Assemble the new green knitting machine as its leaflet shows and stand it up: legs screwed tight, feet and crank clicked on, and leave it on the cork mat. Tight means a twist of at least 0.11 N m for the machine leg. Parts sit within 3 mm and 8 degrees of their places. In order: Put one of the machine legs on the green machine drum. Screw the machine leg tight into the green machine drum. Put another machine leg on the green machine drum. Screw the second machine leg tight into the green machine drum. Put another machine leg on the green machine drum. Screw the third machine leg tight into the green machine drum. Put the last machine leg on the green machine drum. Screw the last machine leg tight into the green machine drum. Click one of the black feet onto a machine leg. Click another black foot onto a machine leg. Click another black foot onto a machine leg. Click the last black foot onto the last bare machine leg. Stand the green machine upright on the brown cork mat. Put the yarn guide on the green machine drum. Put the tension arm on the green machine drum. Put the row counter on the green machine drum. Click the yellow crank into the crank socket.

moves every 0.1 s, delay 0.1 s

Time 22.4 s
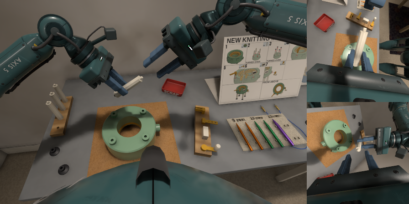C549 R498564334427569500431427495042e604532299 L483578334562578500501499400021e395565292 E500549

L510498500
L500500500500500499500
hold
hold
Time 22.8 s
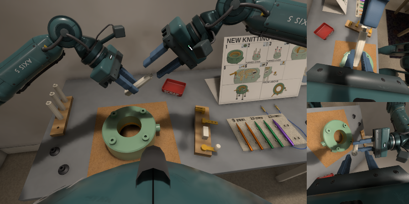C549 R498564334427569500431427495042e604532299 L486578334564576501501500400021e396565292 E500549

R497509499503501500493
R493518499505501500500
R491520499504501500500
R489515500
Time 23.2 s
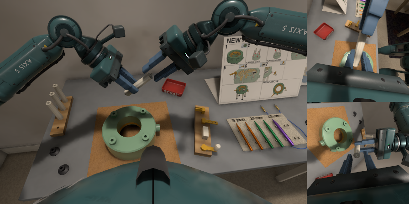C549 R496568334427569503431428492035e604533300 L486578334564577501501500400021e396566292 E500549

R488512500
R489511501
R493507501
R497502501
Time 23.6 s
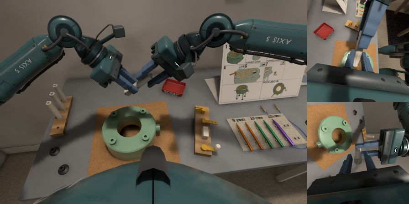C549 R491573334427569504431428492035e601535302 L486578334564577501501500400021e396565292 E500549

hold
R500500499500500500477
hold
R500500500
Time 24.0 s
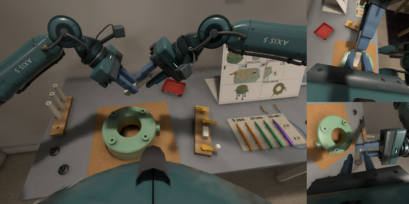C549 R491574334427569504431428492027e600535302 L486578334564577501501500400021e396565292 E500549

hold
hold
hold
hold
R500500500500500500490
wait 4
L500500500500500500515
hold
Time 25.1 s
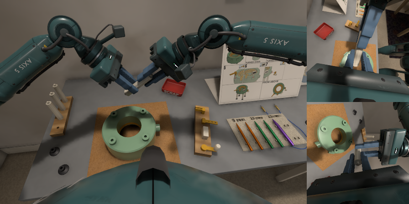C549 R491574334427568504432428492019e600535302 L486578334564576501501500400021e396566292 E500549

hold
hold
L497496500
L491489500
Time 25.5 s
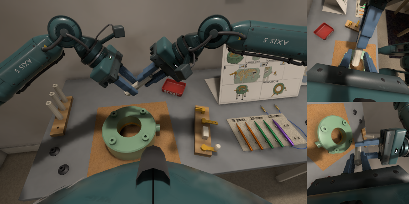C549 R491574334427569504431428492019e600535302 L486578334565576500501500400036e396566292 E500549

L486483500
L484482500
R500503496504495495500 L477487501
R500508489512487486500 L464495501
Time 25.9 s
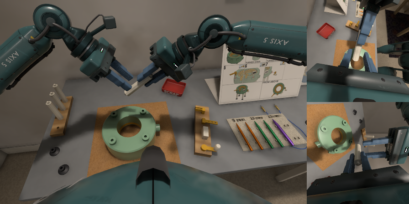C549 R491574334427568504431428492019e600535302 L481572334564576501501500400036e393563291 E500549

R500512483517480480500 L453502500
R500514481516476478500 L450504499
R501513482514475478500e474479511 L451504500
R501513482513473477500e470478511 L451504500
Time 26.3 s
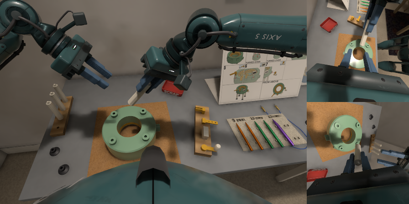C549 R491578328445583503423450460019e594529306 L464571334564576501501500400036e384560282 E500549

R501512481511472478500e468481510 L451504500
R501512481508472478500 L451504500
R502512481506472479500 L462503500
R501514481504471479500 L481502500
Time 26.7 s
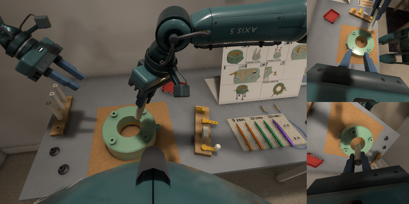C549 R492583320473596501436483425019e580521310 L443573334564577501501500400036e376557271 E500549

R501517484502475482500
R501520490501483488500
R501516495500491494500
R501508498
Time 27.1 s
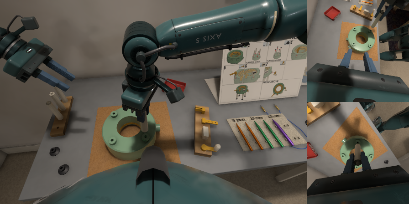C549 R492590313498600500465500406019e567520313 L438573334564577501501500400036e375557269 E500549

hold
hold
hold
R500503500500500501500
R500506500501500502500
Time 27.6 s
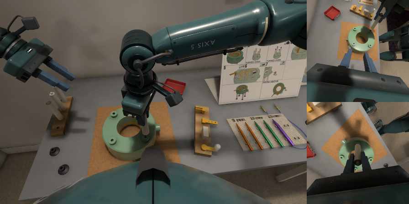C549 R493592313500600500467500406019e566521313 L438573334564577501501500400036e375557269 E500549

R501508500501500502500
R501508500501500502500
R501507500
R501505500
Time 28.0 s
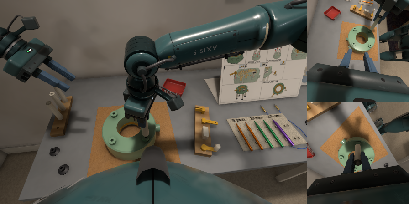C549 R493595313497600501467500406019e567523313 L438573334564577501501500400036e375557269 E500549

R500504500
R500503500500504500500
R500502500500524500500e497496500
R500501500500546500500
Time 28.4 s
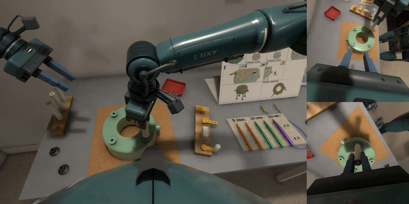C549 R493597313497600501462500408019e567523313 L438573334564577501501500400036e375556269 E500549

R500500500500557500500
R500501500500559501500e495491498
R499500500500560501500
R499500500500559501500 L500499500
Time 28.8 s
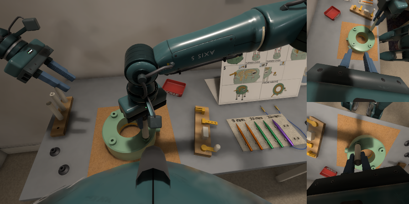C549 R493598313499600503410500456019e565521313 L438574334564577501501500400036e374557269 E500549

R500500500500559500500
R500500500500559500500
R500500500500559501500e495493499
R500500500500559501500
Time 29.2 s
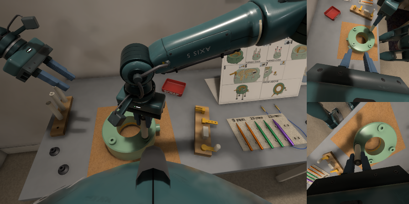C549 R493597313502600503408500540019e563518313 L438573334564577501501500400036e374557269 E500549

R500500500500559501500
R500500500500558501500e495493498
R500500500500559500500
R500500500499559500500
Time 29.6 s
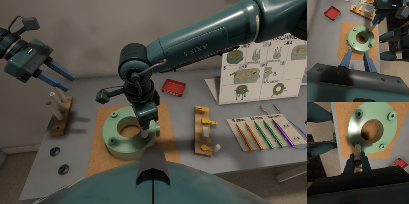C549 R493598313503600501471500596019e561515312 L438574334564577501501500400036e375557269 E500549

R500500500500560501500e497491497
R500500500500559501500
R500500500500560500500
R500500500500559500500e496488495
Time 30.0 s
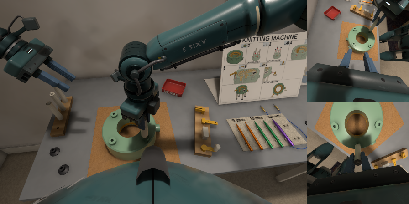C549 R493598313502600498554500584019e560512311 L438573334564577501501500400036e374557269 E500549

R500500500500560500500
R501500499500559500500
R500500500500559500500
R500501500500560501500
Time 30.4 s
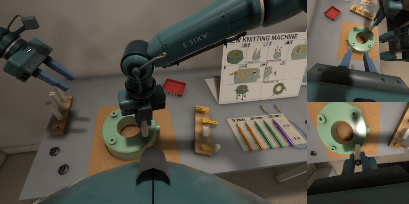C549 R493598313500600497599500513019e558507309 L438573334564577501501500400036e375557269 E500549

R500500500500560501500e492482491
R500500500500560500500
R500500500500559500500
R500499500500555500500
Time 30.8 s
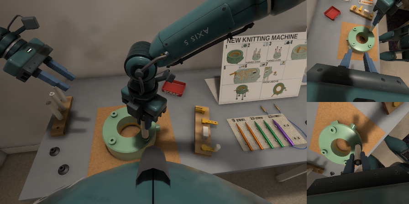C549 R493598313497600497574500432019e555500305 L438573334564577501501500400036e374557269 E500549

R500499500500535500500
R500499500500513500500
hold
hold
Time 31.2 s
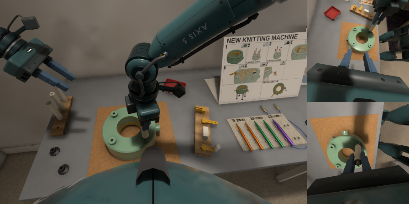C549 R493598313496600499529500404019e552495302 L438573334564577501501500400036e375557269 E500549

hold
hold
hold
R500498500
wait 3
R500499500500500500510
hold
